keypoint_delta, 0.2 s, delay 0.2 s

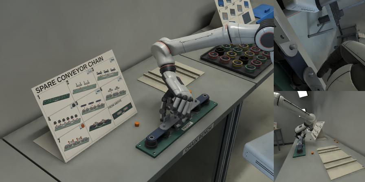R 163 904 1197, -32 85 -41, 79 0 -62, 27, tips 22 33 176, 22 100 178, 9 62 105, -14 57 94, -30 56 84. Base. Camera 968, 2 54 84, 100 -3 0

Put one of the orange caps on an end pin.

R500450500497500503504501497t500500500i500500500m500500500r500500500l500500500
